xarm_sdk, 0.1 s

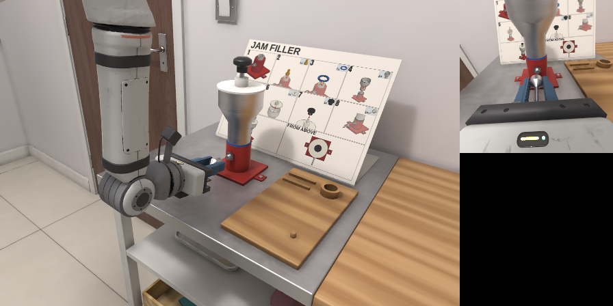R 585 211 903, 77 61 -19, 62 -78 0, 26. Camera 455 -395 1241, 24 86 -45, 97 -25 3
arm.set_servo_cartesian([585.3, 210.6, 902.7, 178.9, -79.1, 39.5])
arm.set_gripper_position(202)

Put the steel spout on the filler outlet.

arm.set_servo_cartesian([587.4, 211.6, 902.4, 178.8, -79.1, 39.6])
arm.set_gripper_position(2)
